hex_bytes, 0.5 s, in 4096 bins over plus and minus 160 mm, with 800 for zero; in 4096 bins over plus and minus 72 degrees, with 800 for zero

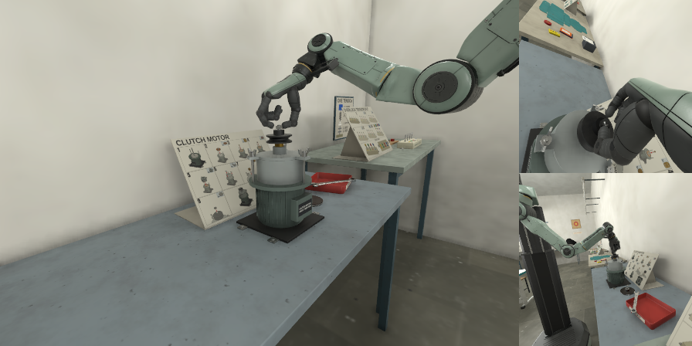R 50 50 717, -10 100 -2, -97 -10 -23, 10, tips 22 36 128, 23 78 130, 8 53 89, -13 49 80. Base. Camera 337, -1 24 97, 100 4 0

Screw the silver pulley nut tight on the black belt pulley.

81381B7FE7FA85C44CE8C800800800800800800800800800800800800800800800
